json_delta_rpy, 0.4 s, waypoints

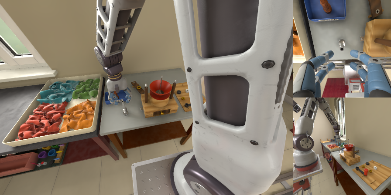R 696 233 167, 0 -1 -100, 0 -100 1, 41, tips 18 -29 146, 18 29 147, -18 28 147, -18 -28 147. Camera 304 174 583, 67 -14 -73, -21 -98 0

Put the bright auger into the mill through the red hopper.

{"arm": {"position": {"x": -1.7, "y": -0.3, "z": -3.5}, "rotation": {"roll": -0.1, "pitch": 0.2, "yaw": 0.1}, "grip": 0.29, "thumb": {"thumb_x": 0.0, "thumb_y": 3.0, "thumb_z": 0.0}, "index": {"index_x": 0.0, "index_y": -4.0, "index_z": 0.0}, "middle": {"middle_x": 0.0, "middle_y": -3.0, "middle_z": 0.0}, "ring": {"ring_x": 0.0, "ring_y": 4.0, "ring_z": 0.0}}}
